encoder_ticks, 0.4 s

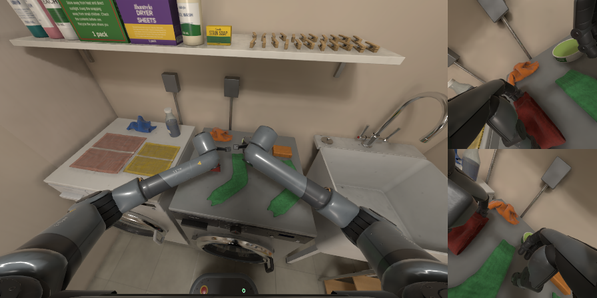R joints 31 36 -43 108 19 -79 54, 599 -109 958, 0 1 -100, 100 2 0, 37, tips 16 20 123, 26 74 125, 6 74 125, -15 74 121. L joints 41 31 -56 94 17 -75 68, 628 62 914, 1 0 -100, -100 -6 -1, 96, tips 17 12 122, 29 -103 124, 6 -105 125, -18 -106 121. Torso joints 721. Base. Head 0 46. Camera 131 0 1478, 70 0 -72, 0 -100 0
2404,2457,1562,3277,2267,1147,2663,37,16,20,123,26,74,125,6,74,125,-15,74,121,2514,2406,1411,3120,2237,1200,2819,96,17,12,122,29,-103,124,6,-105,125,-18,-106,121,721,0,0,2048,2049,2569

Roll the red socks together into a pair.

2404,2457,1562,3276,2267,1147,2663,37,16,20,124,26,73,124,6,73,125,-15,74,121,2504,2399,1402,3101,2224,1221,2825,96,17,12,122,29,-105,124,6,-106,125,-18,-105,121,721,0,0,2048,2049,2569
